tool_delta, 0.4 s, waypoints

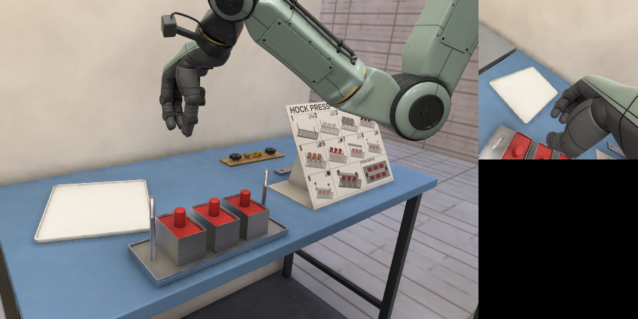R -98 168 658, -3 100 1, -55 -3 84, 26, tips 19 34 148, 30 79 150, 8 80 149, -13 48 80. Base. Camera 448, 2 33 94, 100 -6 0

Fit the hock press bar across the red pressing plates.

R498504501501500500499t500501500i500499500m500500500r500500500 B543497414
